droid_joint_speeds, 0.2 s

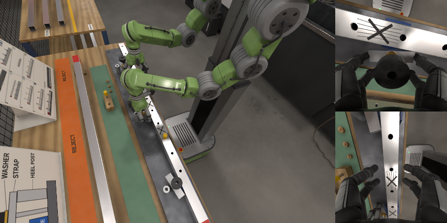R joints -4 -28 49 91 57 -145 -119, 393 -178 98, 0 -1 -100, -100 0 0, 55, tips 19 -36 146, 18 35 146, -18 35 146, -18 -36 146. L joints -20 -3 31 76 130 136 70, 454 60 54, -5 0 -100, -18 98 1, 95, tips 18 56 146, 18 -55 146, -18 -30 146, -18 30 146. Torso joints 845. Base. Camera 560 504 752, -29 -48 -83, -91 41 8

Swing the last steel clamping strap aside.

[0.00, 0.00, 0.00, 0.00, 0.00, 0.00, 0.00, 0.56, 0.000, 0.000, 0.000, 0.000, 0.000, 0.000, 0.000, 0.000, 0.000, 0.000, 0.000, 0.000, 0.00, 0.01, -0.01, -0.01, 0.00, -0.01, 0.00, 0.36, 0.000, 0.054, -0.004, 0.000, -0.086, 0.001, 0.000, 0.000, 0.000, 0.000, 0.000, 0.000, 0.000, 0.000, 0.000, 0.00]
